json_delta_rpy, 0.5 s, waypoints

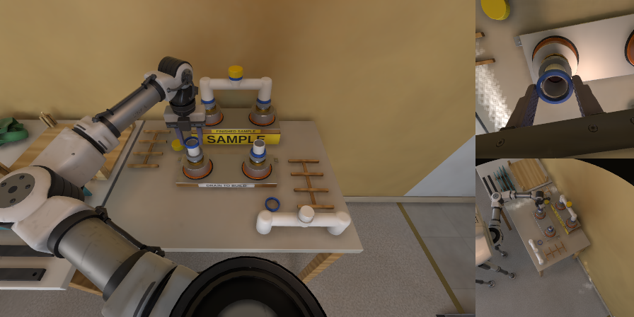R 707 213 964, 0 0 -100, 16 -99 0, 49. Base. Camera 248 9 1421, 66 8 -75, 11 -99 0

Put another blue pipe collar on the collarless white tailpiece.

{"arm": {"position": {"x": 0.0, "y": -0.3, "z": -21.7}, "rotation": {"roll": 0.1, "pitch": -0.1, "yaw": 0.0}, "grip": 0.40}, "base": {"forward": 0.2, "left": 0.1, "turn_left": 0.0}}
